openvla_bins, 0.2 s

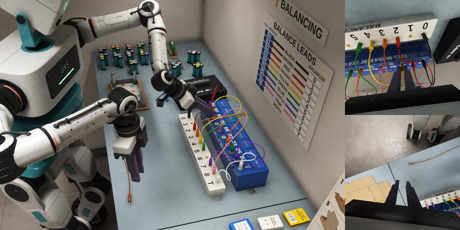R -102 171 1044, 9 79 61, 25 -61 75, 24. L 151 -15 1395, 73 41 55, -24 -61 76, 10. Base. Camera 982, 0 -78 -63

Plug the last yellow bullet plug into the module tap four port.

128 128 128 128 128 128 49 128 129 128 128 128 128 2 128 128 128
